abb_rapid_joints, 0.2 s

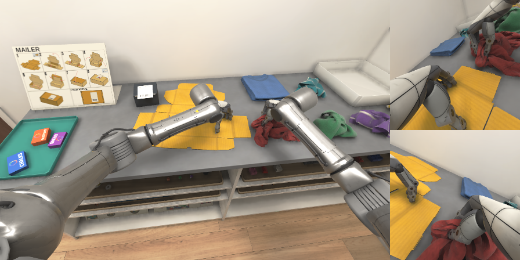R joints 42 33 -33 85 36 -66 38, 772 -209 31, 0 17 -98, 100 8 1, 5, tips 16 34 136, 25 53 135, 6 58 137, -11 53 132. L joints 53 19 -51 79 40 -60 39, 740 -34 19, -6 -19 -98, -91 42 -2, 84, tips 10 0 133, 25 -101 136, 7 -101 134, -12 -102 131. Torso joints 670. Base. Head 9 46. Camera 133 11 590, 69 10 -72, 15 -99 0
T_ROB_R: MoveAbsJ [42.1,32.8,-33.4,85.0,36.5,-66.1,37.5], vmax, fine, tool0;
T_ROB_R: g_MoveTo 4.8;
T_ROB_R: Set_thumb [15.7,34.3,135.7];
T_ROB_R: Set_index [24.6,52.7,135.1];
T_ROB_R: Set_middle [6.1,57.9,136.7];
T_ROB_R: Set_ring [-11.2,53.0,131.6];
T_ROB_L: MoveAbsJ [52.9,19.3,-51.0,79.5,39.6,-59.5,38.9], vmax, fine, tool0;
T_ROB_L: g_MoveTo 84.5;
T_ROB_L: Set_thumb [10.3,0.1,133.3];
T_ROB_L: Set_index [24.8,-100.5,135.9];
T_ROB_L: Set_middle [6.8,-100.6,134.2];
T_ROB_L: Set_ring [-11.5,-102.4,131.0];
Set_torso [669.9];
Set_base [0.0,0.0,0.0];
Set_head [8.5,45.8];

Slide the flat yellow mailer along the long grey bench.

T_ROB_R: MoveAbsJ [42.2,32.8,-33.4,84.7,36.6,-66.0,37.4], vmax, fine, tool0;
T_ROB_R: g_MoveTo 25.2;
T_ROB_R: Set_thumb [13.7,24.4,133.7];
T_ROB_R: Set_index [25.6,75.7,136.1];
T_ROB_R: Set_middle [7.1,80.9,136.7];
T_ROB_R: Set_ring [-11.2,79.0,131.7];
T_ROB_L: MoveAbsJ [52.3,19.1,-51.2,78.5,40.1,-58.5,38.3], vmax, fine, tool0;
T_ROB_L: g_MoveTo 83.1;
T_ROB_L: Set_thumb [10.4,-2.3,133.9];
T_ROB_L: Set_index [24.8,-100.7,135.9];
T_ROB_L: Set_middle [6.8,-101.5,135.2];
T_ROB_L: Set_ring [-11.6,-102.4,131.1];
